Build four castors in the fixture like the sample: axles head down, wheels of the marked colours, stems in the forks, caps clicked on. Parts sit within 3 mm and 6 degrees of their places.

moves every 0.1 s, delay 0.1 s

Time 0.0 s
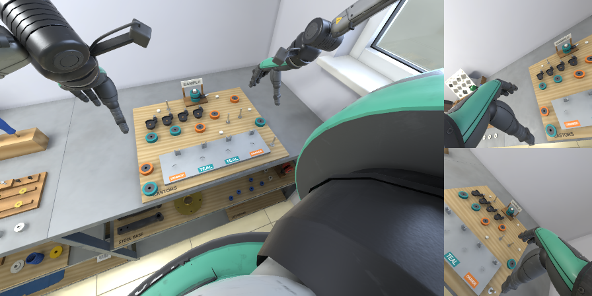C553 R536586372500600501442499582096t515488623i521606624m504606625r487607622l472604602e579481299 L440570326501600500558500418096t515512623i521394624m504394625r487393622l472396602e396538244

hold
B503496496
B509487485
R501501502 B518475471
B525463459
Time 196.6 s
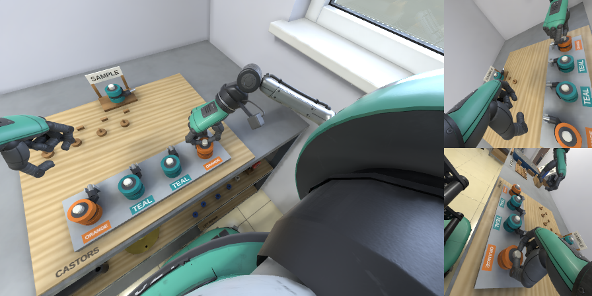C557 R495608322500600500404500473008t518530607i518562608m507545563r490543556l478542551e592574298 L419588295500600500474500403016t517475606i517432607m506457574r490460566l479461560e388561195

R500494499i500502500m500499505r500499502
Rm500498507r500498506l500499504
Rm500499507r500499504l501497505
Rm500500506r500498507l501499506
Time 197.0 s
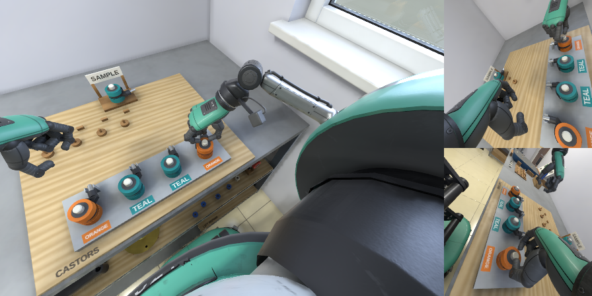C557 R495606322500600500404500473010t518529606i518564608m507544566r490542557l478541551e592573299 L419588295500600500474500403016t517475606i517432607m506457574r490460566l479461560e388561195

hold
Rt500503500i500497500m500501503r500499505l500500504
R500499500t499505500i500495500
R500498500i500495500r500500501
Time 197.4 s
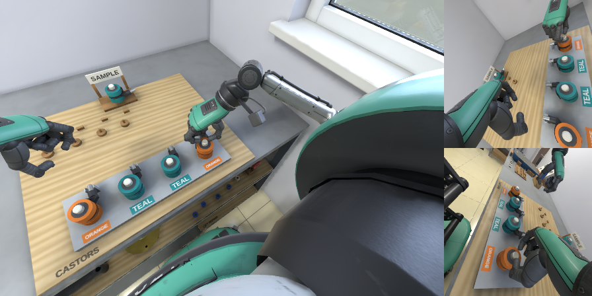C557 R495606322500600500404500473009t518530606i518564608m507544573r490540565l478539558e592573299 L419588295500600500474500403016t517475606i517432607m506457574r490460566l479461560e388561195

R500499500t500503500i501495500
R500501500t500502500i500495500
R500504500i500495500
R500506500t500502500i500495500
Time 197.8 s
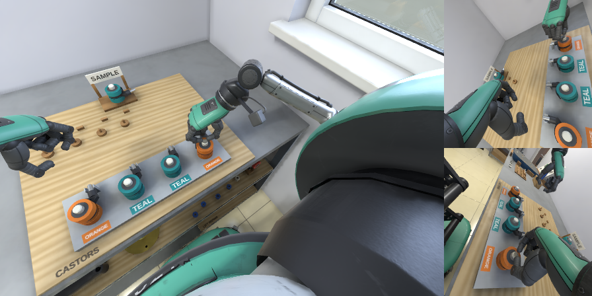C557 R495606322500600500404500473001t517534606i519558608m507544574r490540566l478539560e592573299 L419588295500600500474500403016t517475606i517432607m506457574r490460566l479461560e388561195

R501508500t500503500i501495500
R501510500
R501511500t500503501
hold
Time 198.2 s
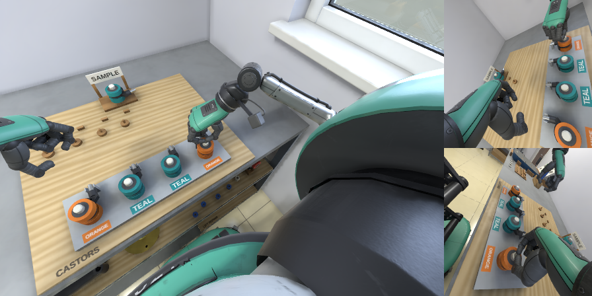C557 R494607323499600500404499473000t517537605i520552606m507544574r490540566l478539560e592574299 L419588295500600500474500403016t517475606i517432607m506457574r490460566l479461560e388561195

R502510501
Rt500502502
hold
Rt500502501
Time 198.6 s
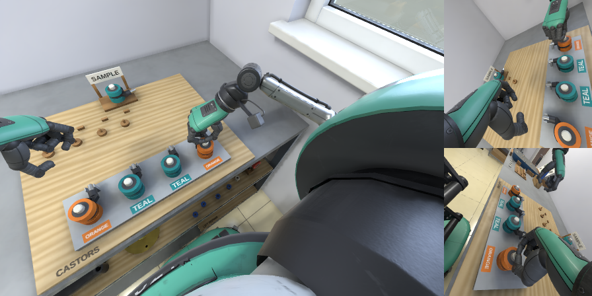C557 R494607323499600501404499473000t517538605i520552606m507544574r490540566l478539560e592574299 L419588295500600500474500403016t517475606i517432607m506457574r490460566l479461560e388562195

R502509501t501496502i499507502
R502505501t501489502i498514502
R501500501t501486503i497519502
R500497500t500484504i496519502
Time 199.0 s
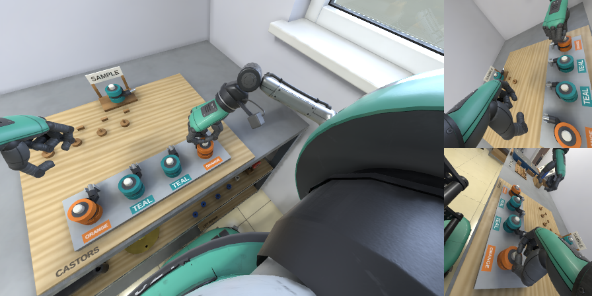C557 R495607323500600500404500473000t517539604i519555605m507544574r490540566l478539560e592574299 L419588295500600500474500403016t517475606i517432607m506457574r490460566l479461560e388561195

R500496500t500487502i498508500
R501499500i500498500
R500501500t500501499i501494500
R500504499t500506499
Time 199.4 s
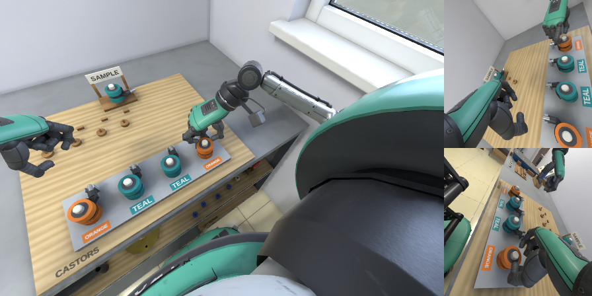C557 R495606322500600500404500473021t518521607i517570608m507544574r490540566l478539560e592573299 L419588295500600500474500403016t517475606i517432607m506457574r490460566l479461560e388561195

R500506500
R500505500t500504499
R500503500
Rt500501500
